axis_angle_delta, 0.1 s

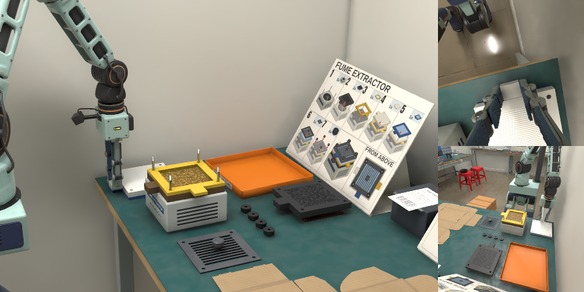R 364 244 34, 0 0 -100, -1 100 0, 31. Base. Camera -48 -1366 806, 37 85 -38, 92 -39 1

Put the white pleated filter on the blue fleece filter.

position: 0.0 0.0 0.0; gripper: 5.2
base: 0.0 0.0 0.0
